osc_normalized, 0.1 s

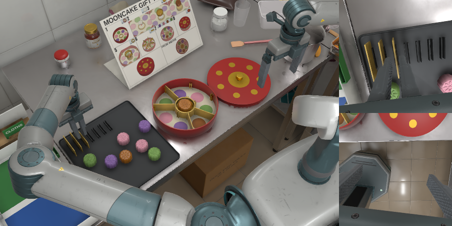R 440 -282 248, 0 0 -100, 0 -100 0, 128. L 684 367 63, 0 -1 -100, 16 -99 1, 14. Camera -117 444 1159, 53 -29 -80, -49 -87 0

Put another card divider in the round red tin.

[0.000, 0.000, 0.000, 0.000, 0.000, 0.000, -1.00, 0.001, 0.001, -0.025, 0.000, 0.000, 0.000, 0.77]
